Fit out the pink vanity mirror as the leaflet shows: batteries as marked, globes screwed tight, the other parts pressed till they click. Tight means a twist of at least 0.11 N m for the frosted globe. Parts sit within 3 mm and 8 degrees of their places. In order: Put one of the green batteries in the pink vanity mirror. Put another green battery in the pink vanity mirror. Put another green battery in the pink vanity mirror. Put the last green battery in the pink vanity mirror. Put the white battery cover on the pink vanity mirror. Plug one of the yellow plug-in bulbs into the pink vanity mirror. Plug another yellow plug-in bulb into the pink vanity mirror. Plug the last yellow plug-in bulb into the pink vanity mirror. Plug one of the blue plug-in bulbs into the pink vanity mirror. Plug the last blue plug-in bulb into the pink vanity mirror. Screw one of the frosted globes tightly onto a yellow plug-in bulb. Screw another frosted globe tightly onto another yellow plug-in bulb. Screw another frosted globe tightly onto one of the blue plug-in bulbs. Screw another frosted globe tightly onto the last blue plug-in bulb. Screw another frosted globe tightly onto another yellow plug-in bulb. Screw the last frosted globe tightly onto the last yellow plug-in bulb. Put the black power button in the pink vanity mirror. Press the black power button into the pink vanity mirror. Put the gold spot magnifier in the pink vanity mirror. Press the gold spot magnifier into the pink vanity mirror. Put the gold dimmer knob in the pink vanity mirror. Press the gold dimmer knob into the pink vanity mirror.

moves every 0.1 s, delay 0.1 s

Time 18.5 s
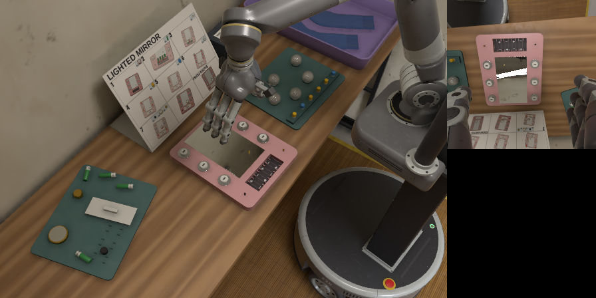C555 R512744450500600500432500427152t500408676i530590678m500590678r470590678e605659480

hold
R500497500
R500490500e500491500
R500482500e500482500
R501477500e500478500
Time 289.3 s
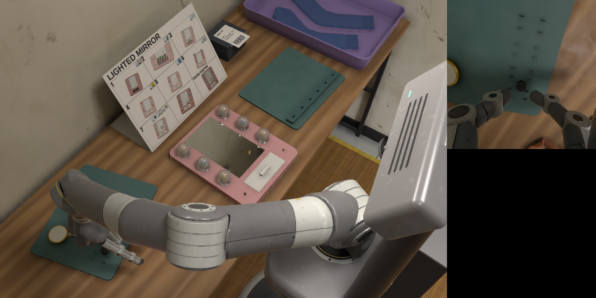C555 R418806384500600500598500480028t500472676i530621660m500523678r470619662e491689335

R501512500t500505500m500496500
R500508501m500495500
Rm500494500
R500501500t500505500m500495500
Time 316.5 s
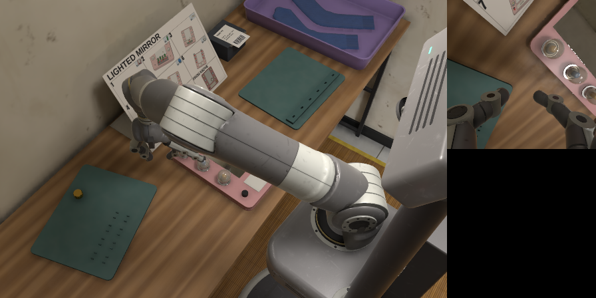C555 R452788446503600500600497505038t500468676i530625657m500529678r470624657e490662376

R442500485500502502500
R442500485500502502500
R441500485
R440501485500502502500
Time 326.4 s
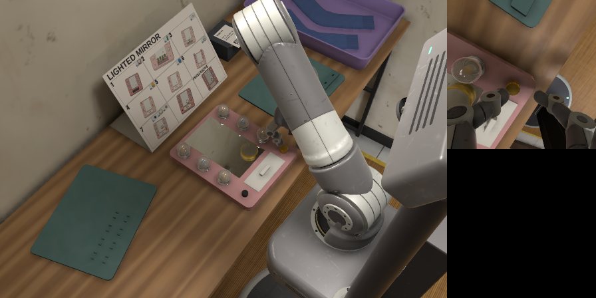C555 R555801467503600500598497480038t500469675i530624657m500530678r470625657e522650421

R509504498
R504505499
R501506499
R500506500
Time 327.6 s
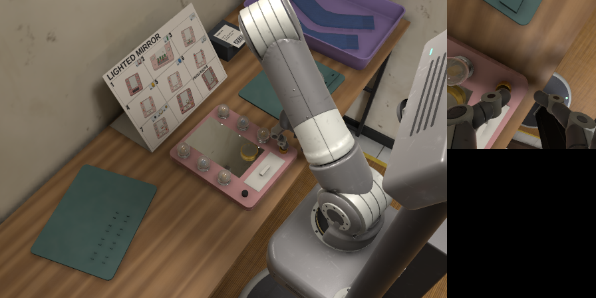C555 R558804466502600500598498480036t500470674i530624657m500530678r470625657e525651425

R501499500t500495503
R500496500
hold
Rt500500499
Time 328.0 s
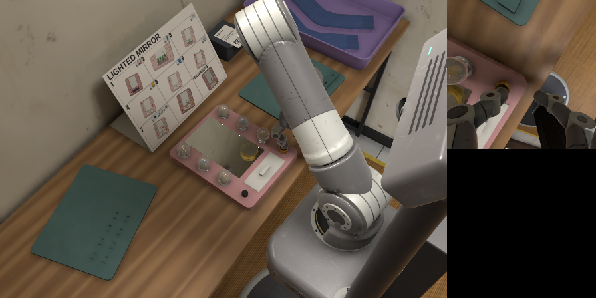C555 R558803466505600499598495480040t500466677i530624657m500530678r470625657e523651423

Rt500502499
hold
R500499500t500502499
R500496500
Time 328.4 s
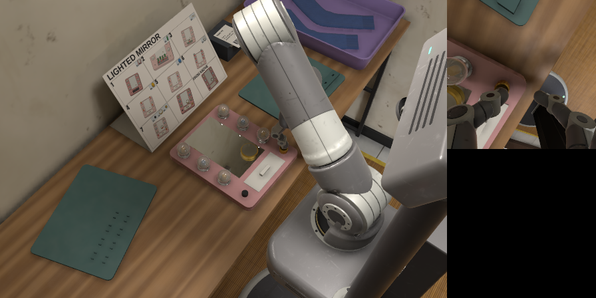C555 R558803466505600499598494479039t500467677i530624657m500530678r470625657e522652423

R500494500
R500491500
R499488500t500496500m500504500
R493480499t500487500m500512500
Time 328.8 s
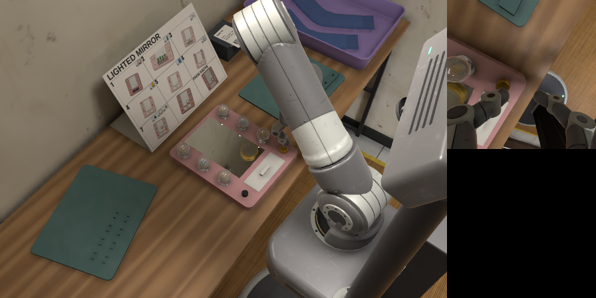C555 R558799466505600499598494480038t500468676i530624657m500530678r470625657e522650421

R484472497t500479500m500520500
R472466495500500501500t500474500m500525500
R461463493500500502500t500473500m500525500
R451463491e510475457
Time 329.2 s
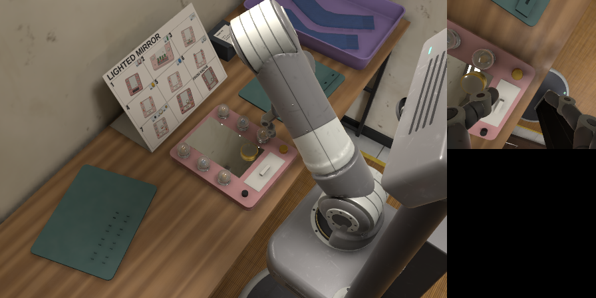C555 R549786465504600500598496479081t500447676i530624657m500552679r470625657e520643408

R444464490500500502500e517475461
R447465492e511483465
R453468493500499502500m500502500
R465477494
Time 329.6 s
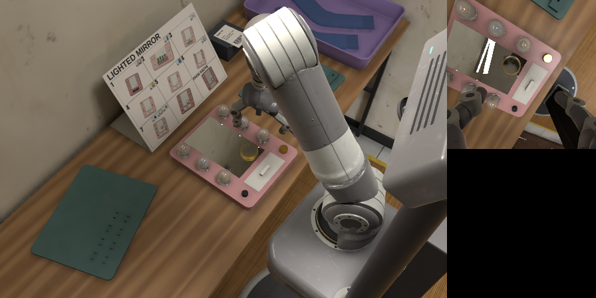C555 R524769460501600501598499480109t500433676i530624657m500565678r470625657e526633387

R478485496499500501500
R489493498
R496498500
hold
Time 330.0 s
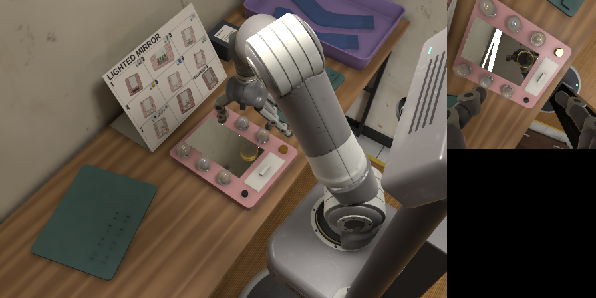C555 R518765459501600500598499480110t500432676i530624657m500565678r470625657e526632384

hold
hold
hold
hold
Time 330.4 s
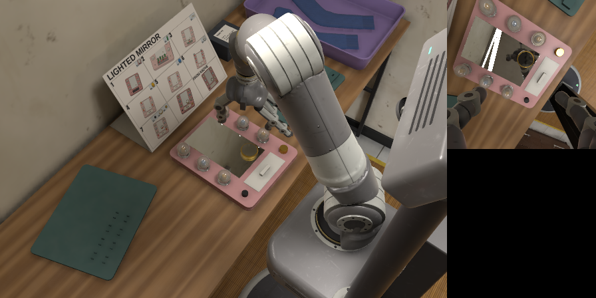C555 R518765459500600500598500480110t500432676i530624657m500565678r470625657e526632384

hold
hold
hold
hold
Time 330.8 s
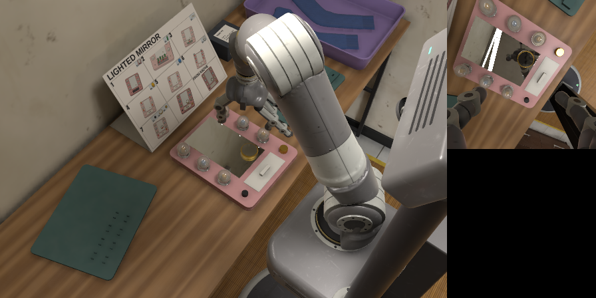C555 R518765459500600500598500480110t500432676i530624657m500565678r470625657e526632384

hold
hold
hold
hold
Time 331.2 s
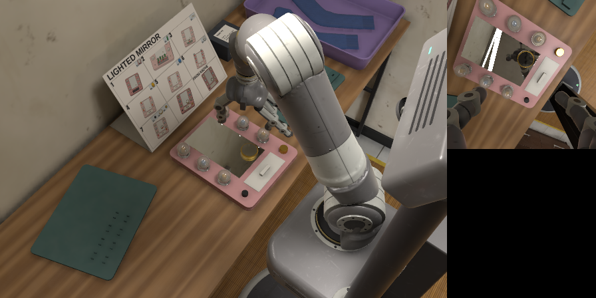C555 R518765459500600500598500480110t500432676i530624657m500565678r470625657e526632384

done
